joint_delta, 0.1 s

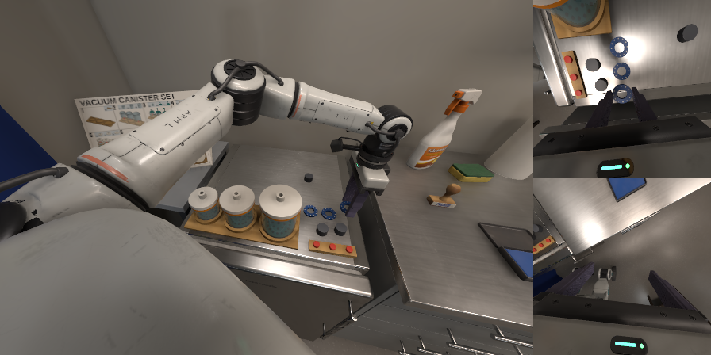R joints -22 132 35 107 -51 84 -138, 400 -301 245, 0 0 -100, -11 -99 0, 128. L joints 101 15 -111 70 -73 77 -7, 551 84 61, 1 0 -100, 85 52 1, 45. Torso joints 353. Base. Head 40 42. Camera 134 54 479, 57 48 -67, 64 -76 0

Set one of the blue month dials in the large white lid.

L551560513588514531524492 B500500500 E499500
